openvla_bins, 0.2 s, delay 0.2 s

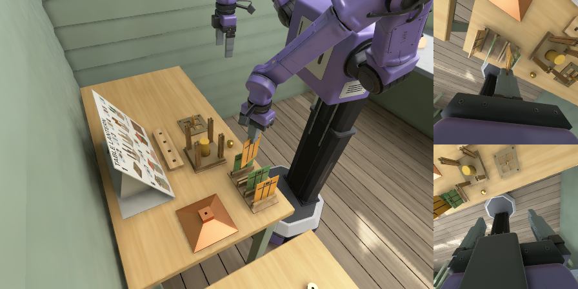R 27 -362 930, -2 69 72, -30 -69 66, 94. L 118 -21 813, -2 70 72, -71 -52 48, 2. Base. Camera 806, 2 -69 -72

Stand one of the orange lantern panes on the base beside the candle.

128 128 128 128 128 128 255 110 112 125 129 107 106 0 128 128 128
